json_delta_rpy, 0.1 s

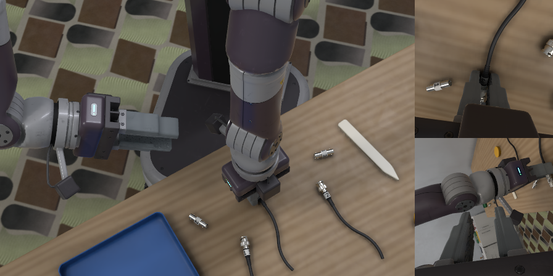R 441 46 229, -29 90 -34, 10 -32 -94, 30. L 408 171 13, -3 2 -100, 72 -69 -4, 13. Camera 844 258 1079, -43 -16 -89, -26 96 -5

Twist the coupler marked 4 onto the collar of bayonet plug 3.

{"left": {"grip": 0.30}}
